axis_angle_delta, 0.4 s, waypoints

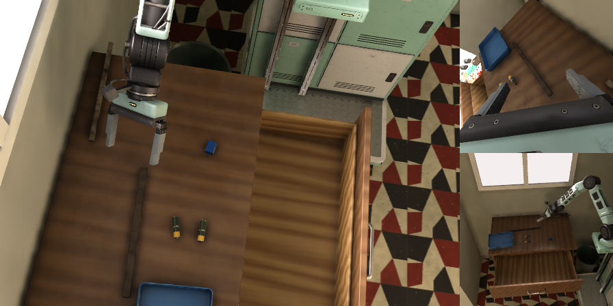R 691 -516 866, 75 -7 -66, -34 -90 -29, 110. Camera 1113 -328 1946, -38 2 -92, -13 99 8

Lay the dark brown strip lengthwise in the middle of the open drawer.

position: 2.9 1.9 0.9; rotation: -0.61 -0.22 0.76 29.5
